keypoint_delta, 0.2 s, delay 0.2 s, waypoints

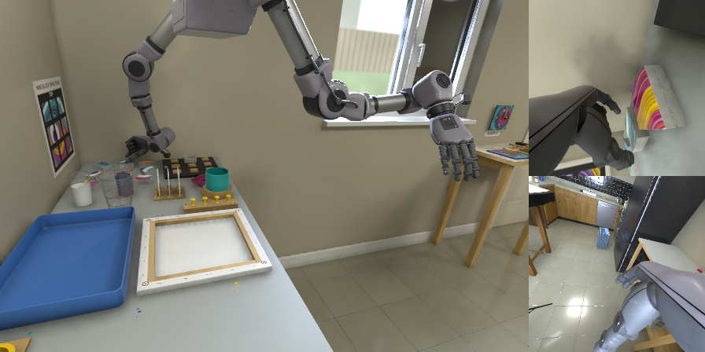R 525 222 705, 30 95 2, -9 5 -100, 96, tips 15 -12 123, 26 105 124, 5 106 125, -16 106 122, -40 102 103. L -602 435 1235, -75 57 -33, 47 11 -87, 45, tips 14 -6 124, 24 -87 126, 5 -44 74, -11 -40 66, -27 -38 60. Base. Camera 474, 2 37 93, 100 -6 0

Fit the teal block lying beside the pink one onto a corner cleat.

R500501500 L500516498497501507502502499t500500500i500499500m500500499r500500499l500500500 B500500500
